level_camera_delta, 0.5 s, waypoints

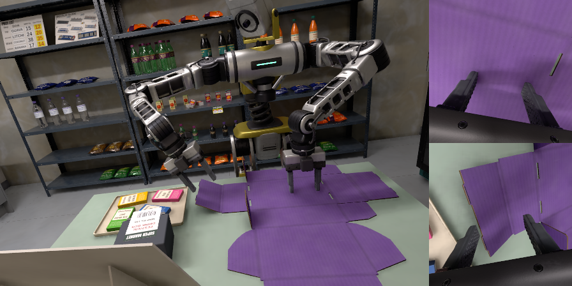R -95 387 697, 44 90 -3, 90 -44 -6, 66. L 212 443 684, 0 100 -1, 100 0 -6, 66. Base. Camera 457, -5 35 93, 99 15 0

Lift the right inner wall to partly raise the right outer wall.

R489534499500500492500 L501514501501500500501 B500500500
